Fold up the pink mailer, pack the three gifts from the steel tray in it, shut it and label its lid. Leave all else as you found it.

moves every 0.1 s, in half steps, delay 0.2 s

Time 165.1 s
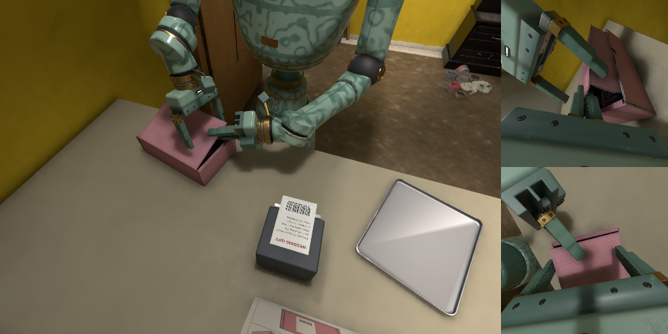C553 R465610362515595474442487419110e444578445 L467612364402517512519596522005e574595406

R500500500500500500500
hold
R501500502
R500510506
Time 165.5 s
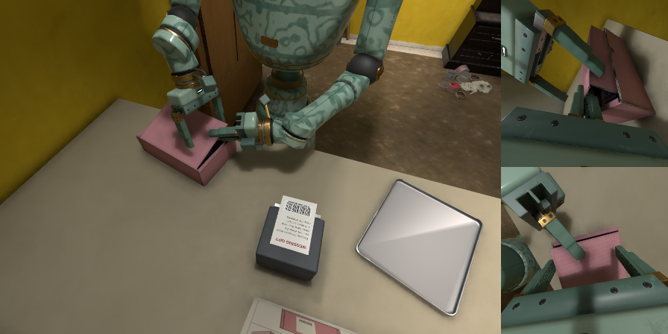C553 R465611362515595473442486420110e444578445 L467612364402516512518596521005e574595406

R497522510 L501504502500502500512
R498526507e509512512 L501506504
R499522503
R500512500 L501502502
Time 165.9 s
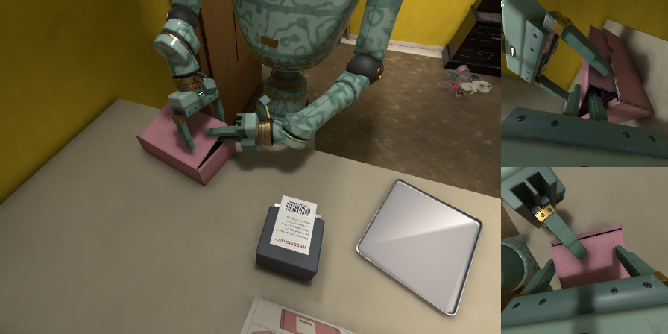C553 R465614364515595473442486419110e445580447 L467613364402516513518596521017e574595406

R500504500500502500500 L502502499
L517502493
L536500483
L556498474
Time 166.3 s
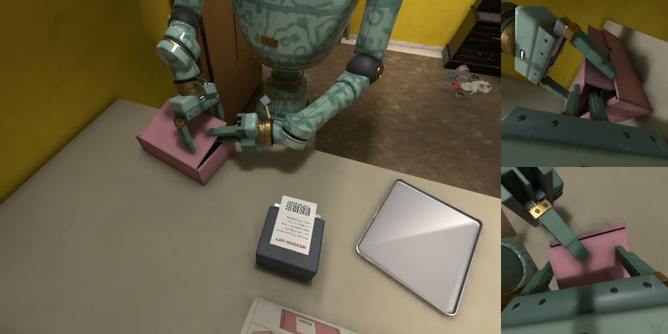C553 R465616364515595473442486420110e445580447 L468613364402516513518596521018e575595406

L564496471
L557494475
R501496504 L544492481500500500513
R510480515 L532486488
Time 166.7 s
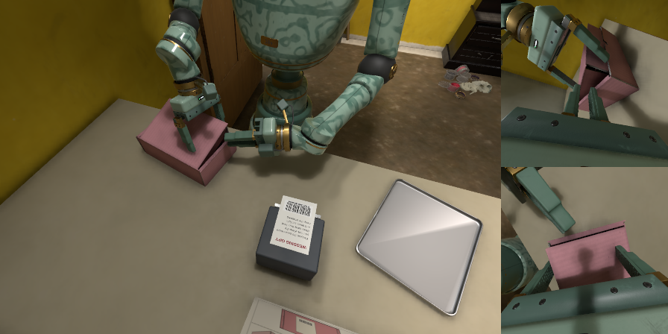C553 R465616364515595473442486420110e445580447 L481612358402516513519596521017e584594404

R516462535502498499500 L528476493
R495454575512496493500 L525468497
R477456606522494485500 L524466495
R492468594517494489500 L524468495
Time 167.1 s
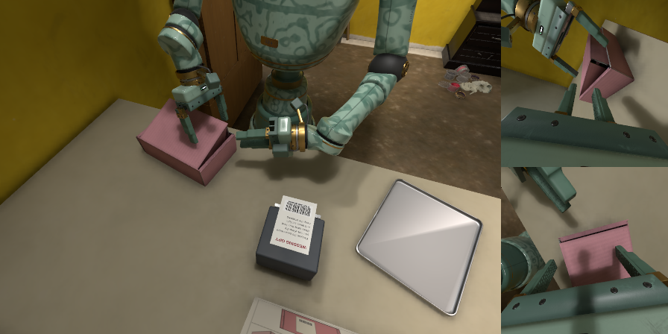C553 R466609372517596477442490419110e442581451 L488608356402516513519596521030e590592402

R517482564 L526468496
R524504538 L528466495
R514526520 L526466494
R507540512 L520472496
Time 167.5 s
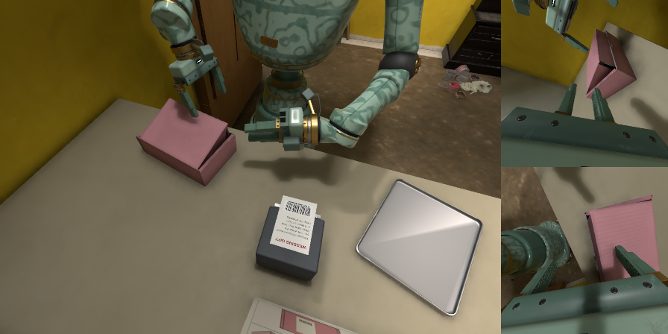C553 R467605388522596484444499417110e436582459 L493601355402516513519596521030e596590401

R506544509 L516478498
R505542507e525520520
R502534506 L502496499
R501522504 L500498500
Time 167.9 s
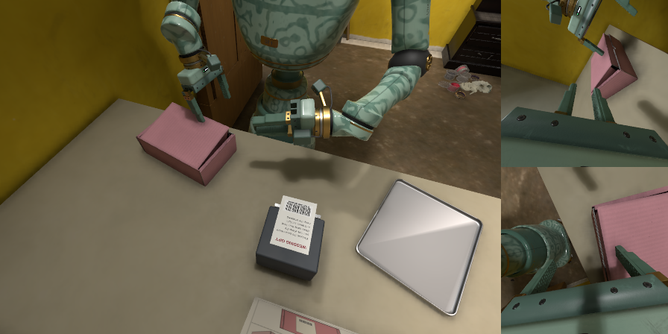C553 R468614389522596484444499417110e440586464 L497596354402516513519596521030e600589400

R501512502
hold
R501498502
R501478502
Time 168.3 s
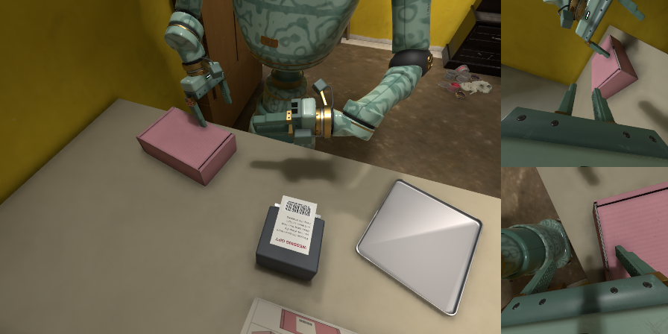C553 R468618390522596484444499417110e441587465 L497596354402516513519596521030e600589400

R500456500
R501438504
R502432506
R501456504e481484484
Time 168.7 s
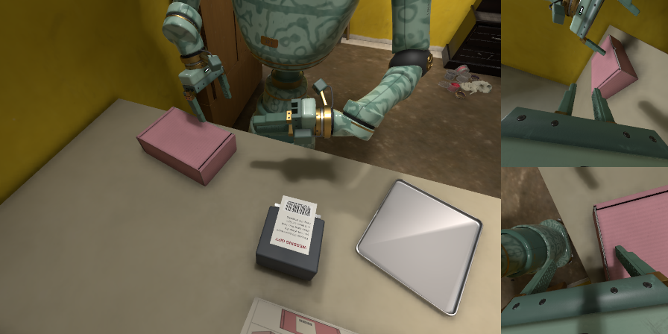C553 R469609390522596484444499417110e437584462 L497596354402516513519596521030e600589400

R501484502
hold
hold
hold
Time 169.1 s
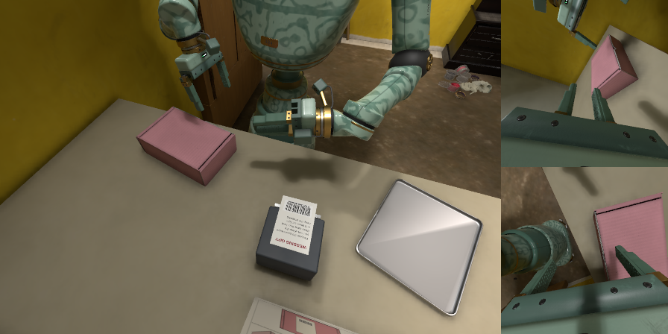C553 R469603391522596485444500417110e435582460 L497596354402516513519596521030e600589400

hold
L500500500
L499500498
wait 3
R483492494498500501460 L504496494539488500500
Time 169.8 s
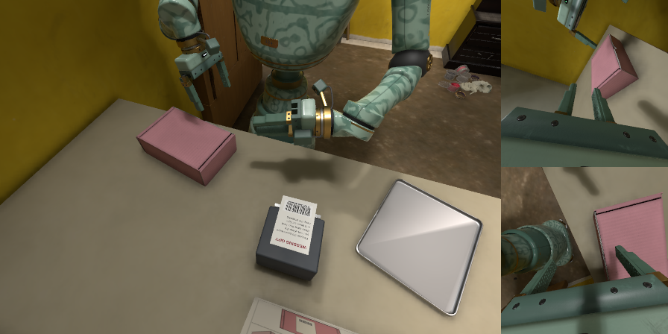C553 R469603391522596485444500417110e435582460 L497596354402516513519596521030e600589400

R461484488495500504460 L507492486575476500500e513498512
R441478482494502507460 L510488483588470506500
R430476480495502509460 L512486480588466510500
R427472477495502509460 L514486475585466514500
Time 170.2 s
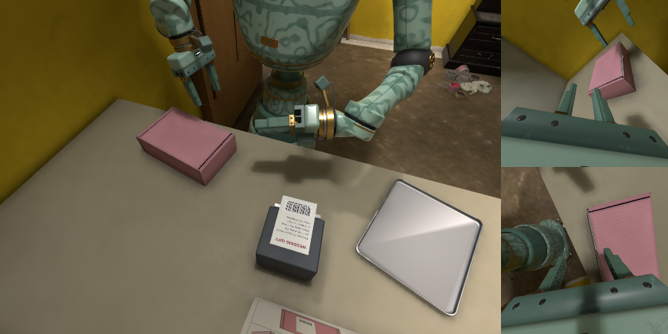C553 R461601388519596482444496417055e431579460 L498594351401510504511577563030e602589402

R426472476494502511470e480482493 L516486470582466517500
R424472476494502511500e484484493 L521486466583464521500
R427474479493502509500e484484493 L524488467580464524500
R439476481495500509500e484484493 L527488466580464529500
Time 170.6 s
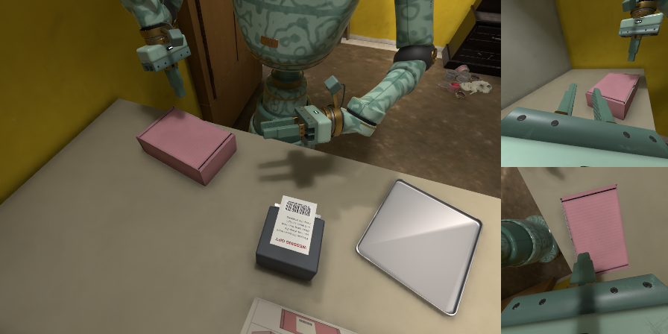C553 R445595383512597477444488418000e426575458 L502592345402502481482522596030e606588407

R454482486496500506500e489488494 L531490464583464530500
R474490493497502503500 L535492463582464532500
L537494464578464534500
L543498466579464536500
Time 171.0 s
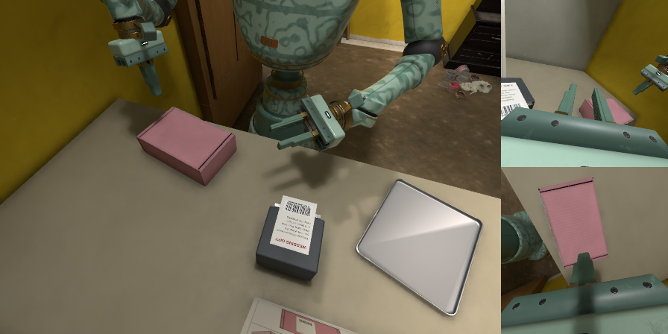C553 R434591380508596474444483419000e424572457 L509589337410500455460458581030e613584407

L547502466579464538500e542456464
L551506467578464540500
L553510471576466539500
L551514476567468538500
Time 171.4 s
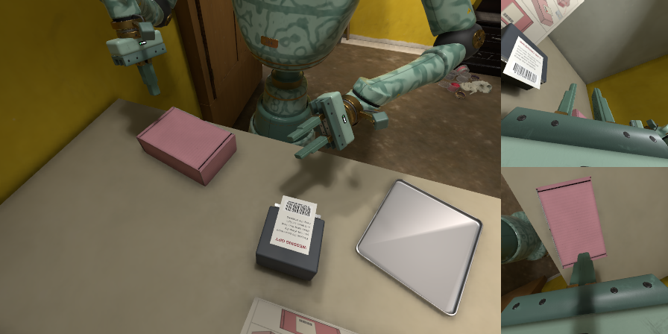C553 R434591380508596474444483419000e424572457 L519590329424509436464411529030e623575400

L544514481556472534500
L526508490534484521500
L507502497511494506500
L501500502
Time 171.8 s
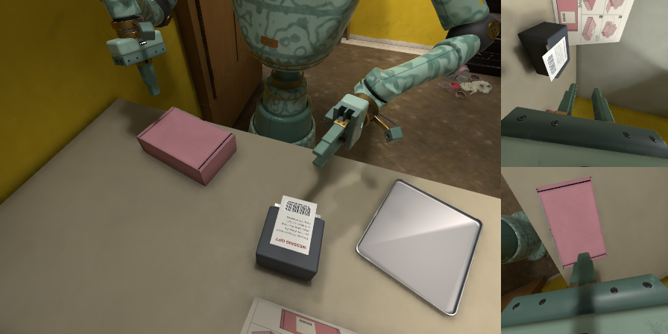C553 R434591380508596474444483419000e424572457 L528593325433521428486402485030e627571400

hold
L500498500
Le507484480
Le514468460
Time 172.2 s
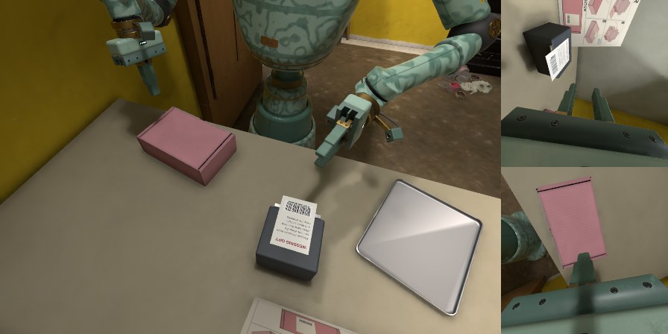C553 R434591380508596474444483419000e424572457 L528593325434521428486402484030e627571400

Le513460452
Le512454448
L502498499e507452448
Le503456454
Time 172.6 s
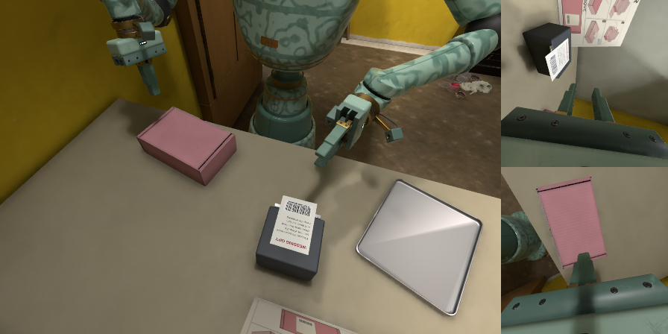C553 R434591380508596474444483419000e424572457 L528593325434521428486402485030e630563390

L502500499
hold
hold
R500498500
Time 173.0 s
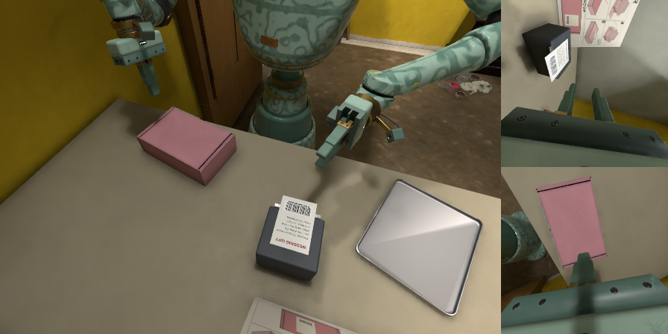C553 R434591380508596474444483419000e424572457 L528593325434521428486402485030e630557384

hold
L500508500500500500504
L499526496498500501500
L499544492e485536517
L497560488497500503500e475550525
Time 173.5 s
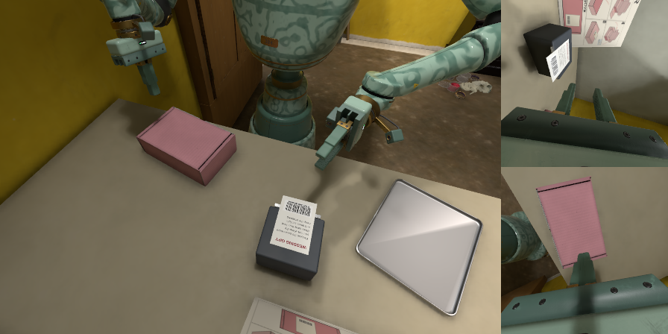C553 R434591380508596474444483419000e424572457 L528595325434520428486402485034e629559386

L497566486e471554531
L498556490499500503500e472546528
L500538496
L499518498
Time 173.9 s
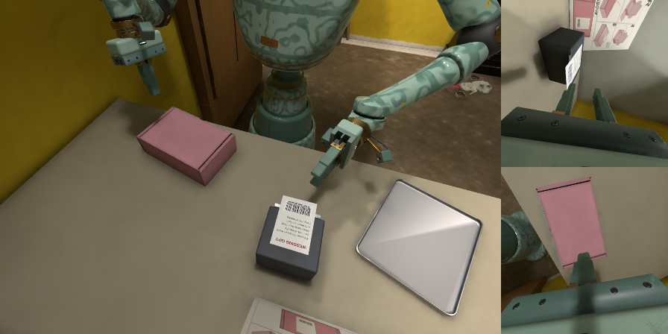C553 R434591380508596474444483419000e424572457 L527609322433518428488402487034e624570391

L500504500
hold
hold
L492506490498500501497
L482514481496500501496
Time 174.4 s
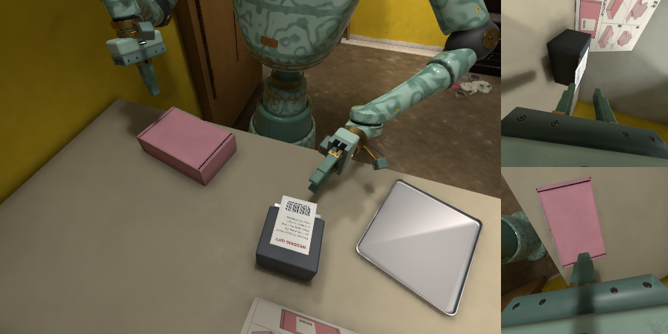C553 R434591380508596474444483419000e424572457 L527611322433518428488402487034e623572392

L474518474495500504500
L471518471495502504500
L476516477497502503500
L485510484
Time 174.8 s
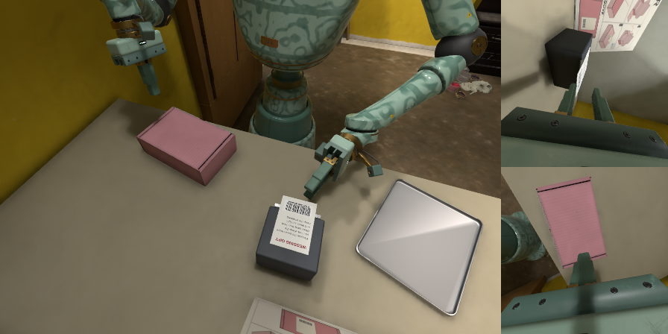C553 R434591380508596474444483419000e424572457 L523614317433514427490401490030e615578392

L493504492
hold
hold
L502498499500500500470
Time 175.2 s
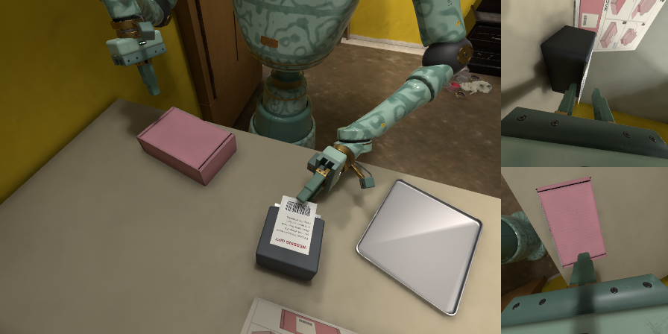C553 R434591380508596474444483419000e424572457 L519616314432513428491401491030e612579390

hold
hold
L500496500
hold
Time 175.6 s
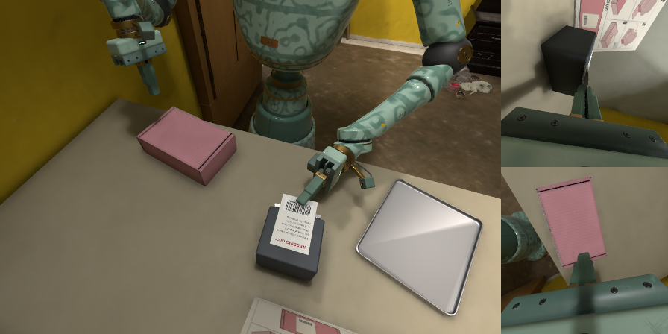C553 R434591380508596474444483419000e424572457 L520616314432513428492401490000e612579390

hold
hold
hold
L501488502497500499500
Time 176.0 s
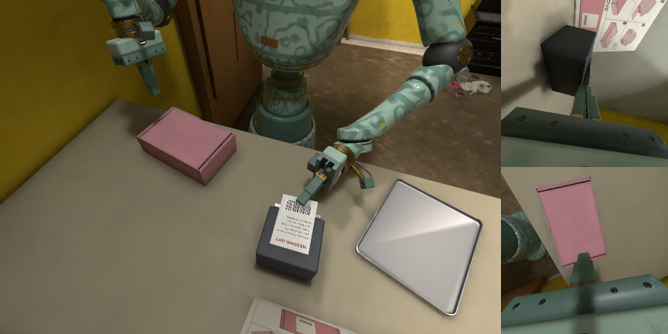C553 R434591380508596474444483419000e424572457 L520616314432512428492401490000e612579390

L503478503
L507474508497500499500
L509468512496500501500
L516460518
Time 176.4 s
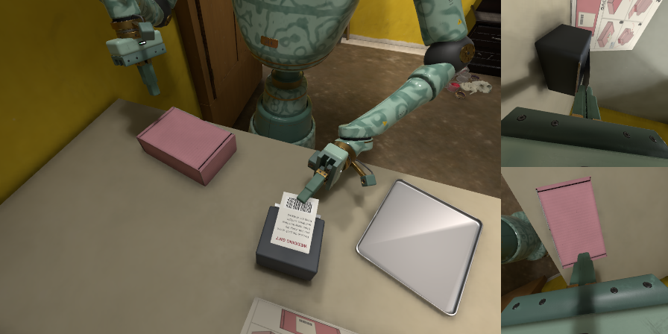C553 R434591380508596474444483419000e424572457 L520612315432511428492401492000e614578391

L515452526497502503500
L485446538501514502500
L447446545506526500500
L416454548507530497500
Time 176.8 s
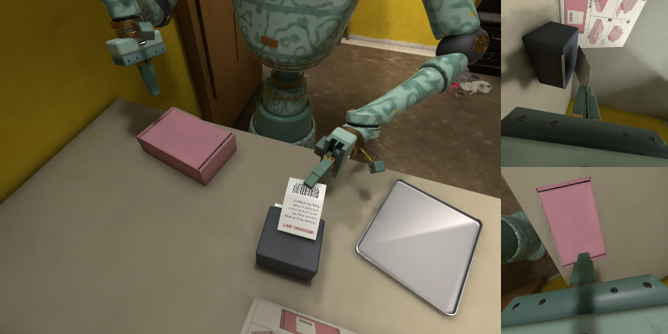C553 R434591380508596474444483419000e424572457 L521602321429510430494400493000e621573391

L400462552509526494500
L401464559508520493500
L405466565505514491500
L408472573502508495500
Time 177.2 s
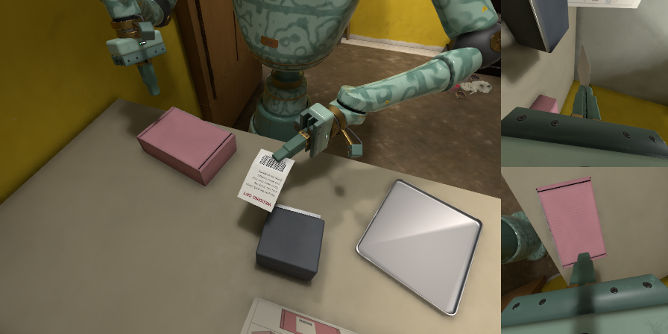C553 R434591380508596474444483419000e424572457 L501593332418516446489401488000e616567377

L410476578500504496500
L412484582499502496500
L415494583
L416506582496500501500
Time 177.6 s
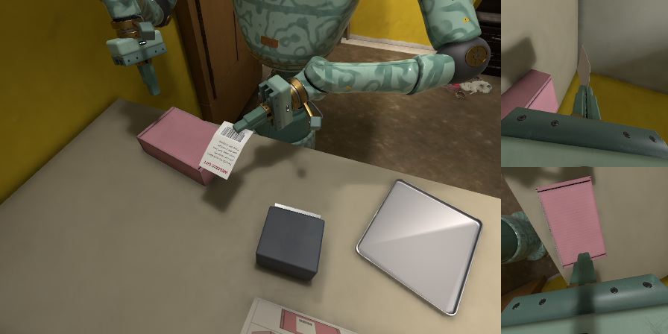C553 R434591380508596474444483419000e424572457 L481588348416519449485402488000e600573372

R500500500 L419518584494498502500
R499502487 L423532582494498507500
R496504474 L426544579493498509500
R495506459 L434552567492500512500
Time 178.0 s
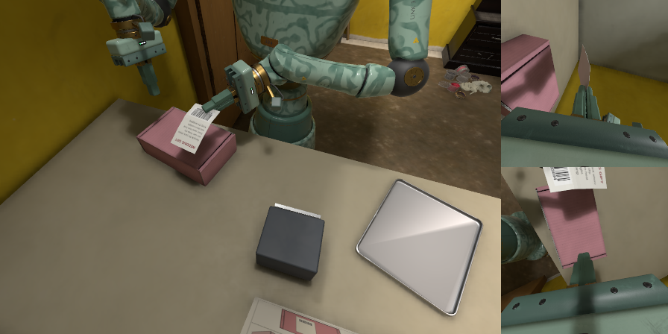C553 R434591379508596474444483419000e424572456 L463592367417515447487401492000e581586383

R494508451 L442554560492502512500
R496508457 L456546547495502509500
R496506469 L470534533496502506500
R497500482 L485520517
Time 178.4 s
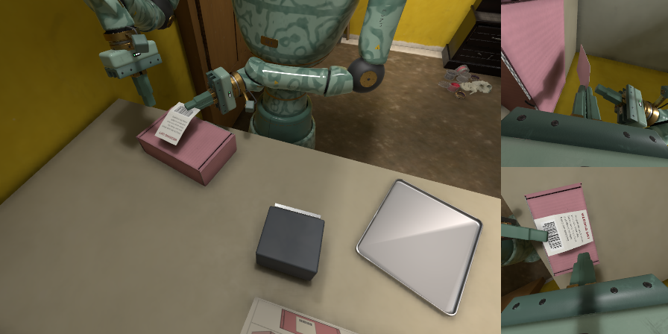C553 R433593369508596474444483419000e428570449 L450602379416505446495400497000e568593397

hold
hold
hold
R507514497 L499518498501500502500
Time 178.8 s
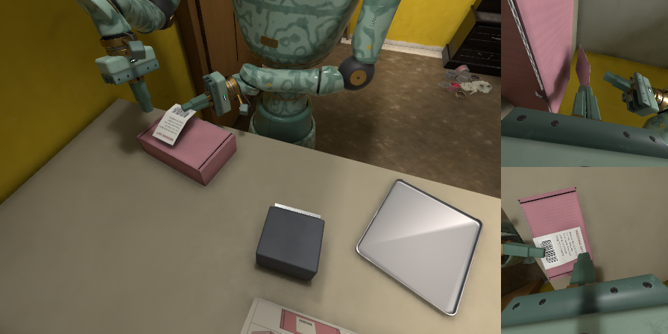C553 R432593367508596474444483419000e429570447 L448605382416504447496400498000e566593399

R517530493e523516498 L499536496499500503500
R525546488501498502500 L499538496
R529552486 L500530496499500503500
R529552486 L501518497
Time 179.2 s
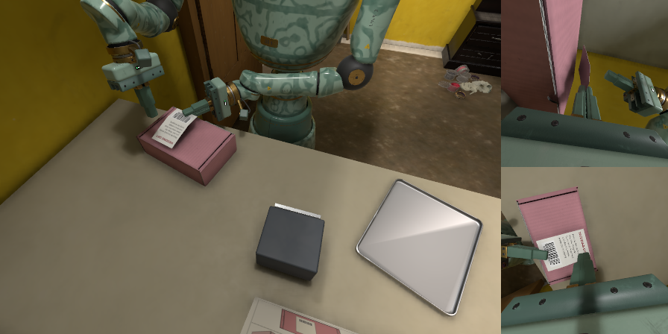C553 R435599365508596474444483419000e433572446 L447610381415502447498400499000e564593399

R523546489
R513542495
R504542500
R501540502
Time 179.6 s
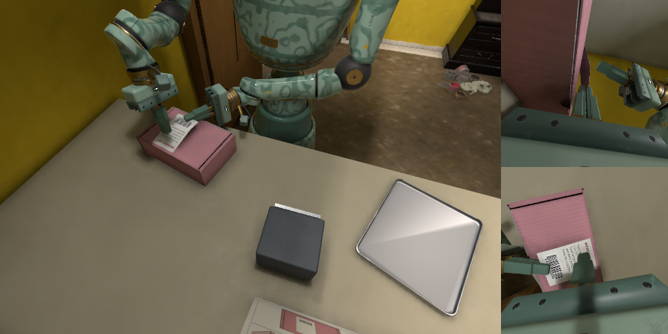C553 R440610363507596474444483419000e437575446 L447613381415501447499400499000e564593399

R501534502 L501498502500500500513
R500522500
L500498500
R500502500 L500496500
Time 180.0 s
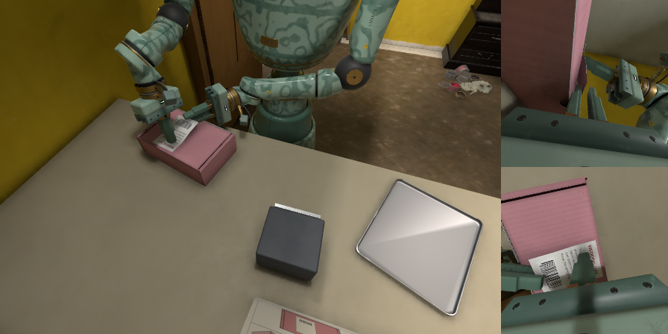C553 R440617363507596474444482419000e438577448 L448612381416501447499400499013e564593399

L503494501
L514496509
L526496518
R500502500 L534496521
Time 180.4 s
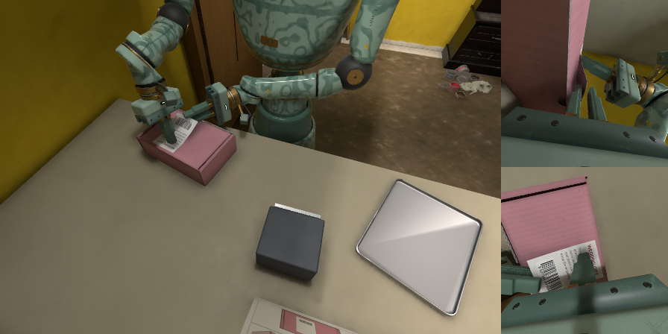C553 R440617363507596474444482419000e438577448 L449612382415502447499400499013e565593400

R500498500 L538496519
R500482500 L541486501
R504462505503500497514 L546472480
R517458526515496490500 L558458462
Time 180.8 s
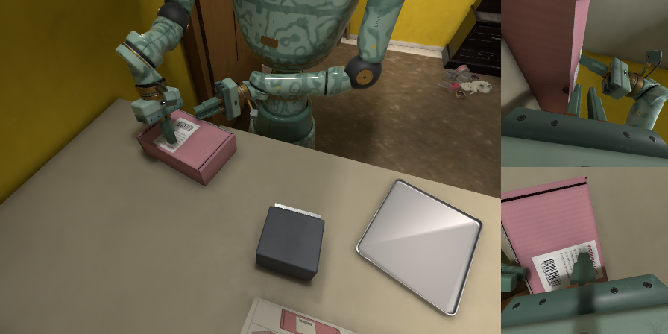C553 R440616363507596474444482419000e438576448 L457610384416502446498400499013e574594401

R528466545528492483519 L572452454
R534484553521494487500 L570452455
R531500552509498494500e502522527 L560458461
R520520533 L543470472
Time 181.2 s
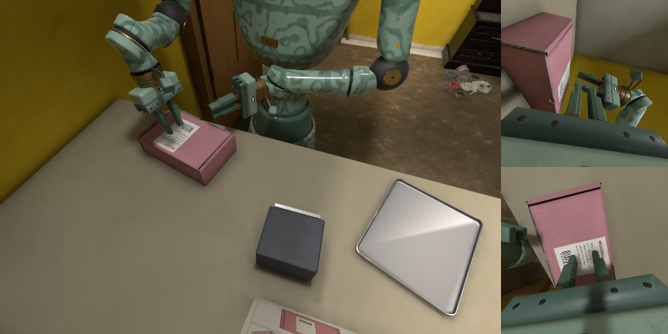C553 R445609371516598487446498416029e436575447 L472601375415502447498400499013e589590394

R507532512 L528480483
R503534501 L513490490
R502530499 L505496496
R501518502
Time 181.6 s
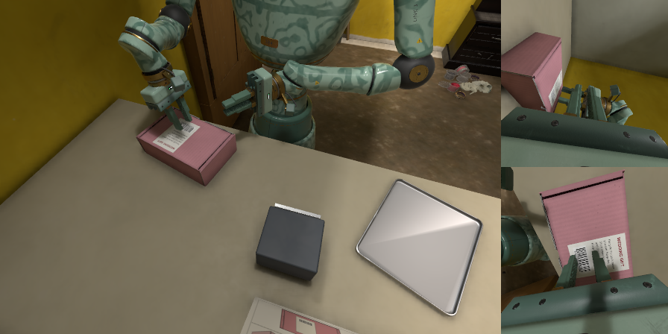C553 R447615375517598488446499416029e438579451 L478596371415502447498400499013e596586390

R501504502
R500482500
R500468500
R500476500
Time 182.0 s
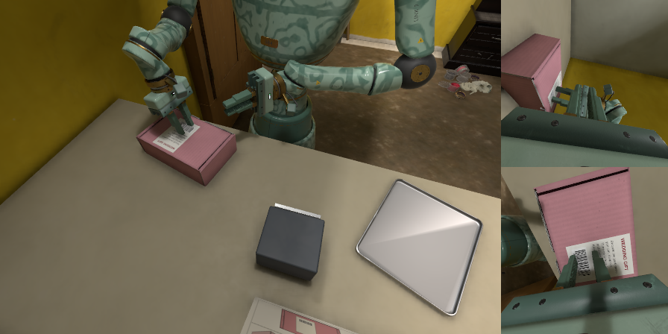C553 R448616375517598488446499416029e439579451 L478596371416502446499400499013e597586390

R501490502
hold
hold
R489478504500500500512
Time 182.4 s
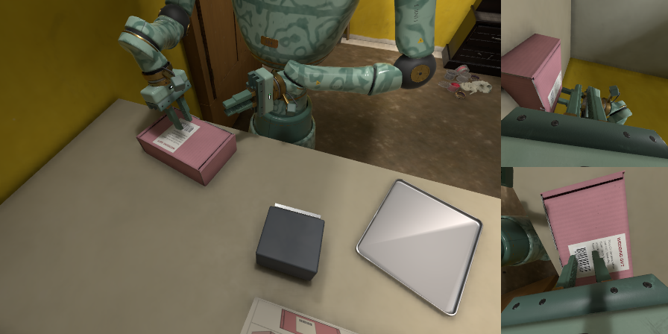C553 R448613375517598488446499416029e438578451 L478596371416502446499400499013e596586390

R478452509
R467430513
R461418515
R461422515
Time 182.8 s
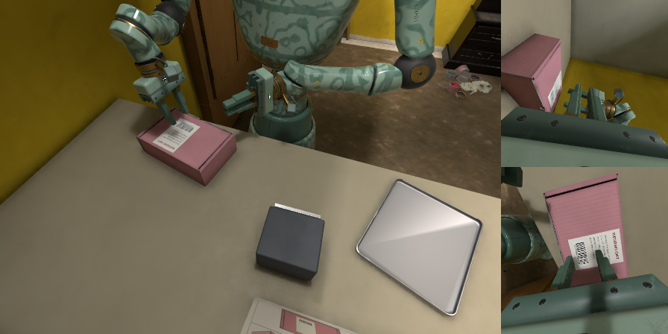C553 R443604377517598488446499416041e432575451 L478596371416502446499400499013e596586390

R467432515e439444505
R477448511e454454503
R486466508
R493486503
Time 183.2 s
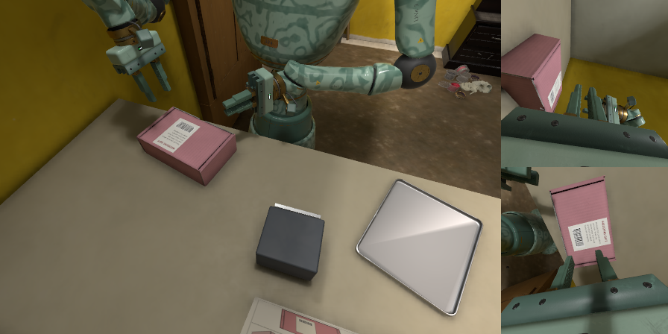C553 R437590380517598488446499416041e422566451 L478596371416502446499400499013e596586390

hold
hold
R501498502
hold
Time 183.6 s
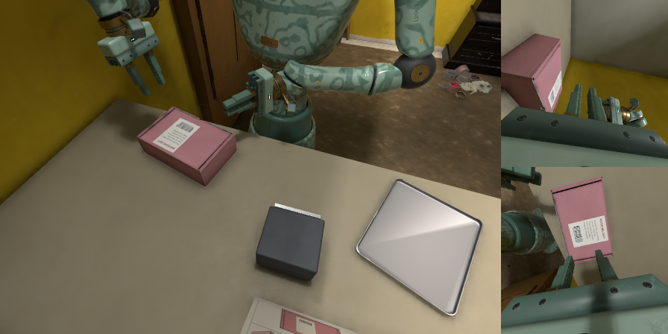C553 R435587380517598488447500415041e418563451 L478596371416502446499400499013e596586390

hold
hold
hold
hold
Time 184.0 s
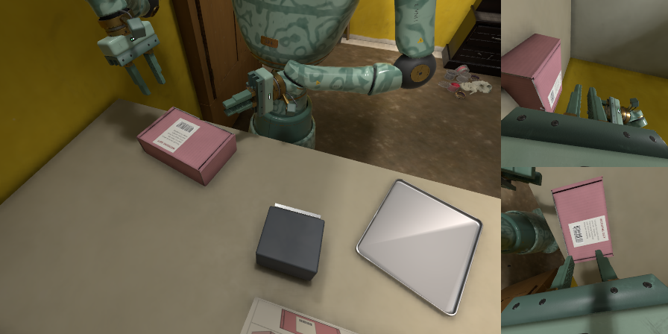C553 R435587380517598488447500415041e418563451 L478596371416502446499400499013e596586390

hold
hold
hold
hold
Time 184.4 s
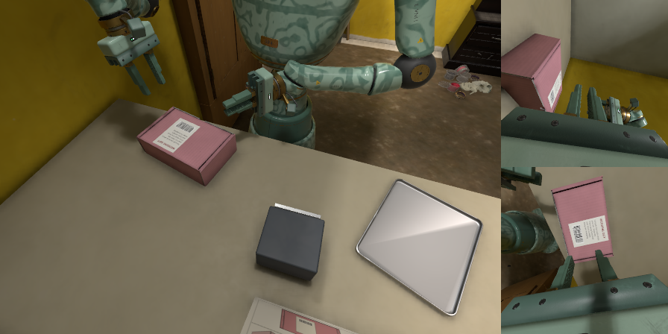C553 R435587380517598488447500415041e418563451 L478596371416502446499400499013e596586390

done
